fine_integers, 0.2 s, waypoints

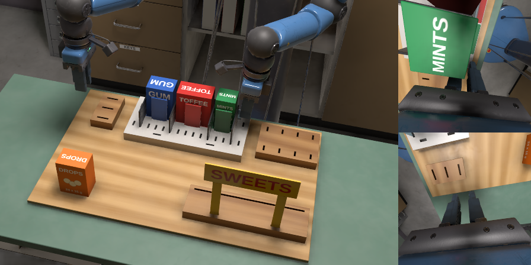R 601 -220 154, 0 0 -100, 96 29 0, 20. L 389 141 72, 2 -7 -100, -96 -28 0, 16. Base. Camera 1453 538 1078, -64 -32 -70, -49 87 5
60095,-21995,15401,-18753,-25203,1,2031,38894,14106,7174,24833,-18531,884,1582,0,0,0

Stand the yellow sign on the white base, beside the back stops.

60089,-21988,15408,-18753,-25204,0,2031,39615,15068,9981,24807,-18505,924,1582,14,11,2
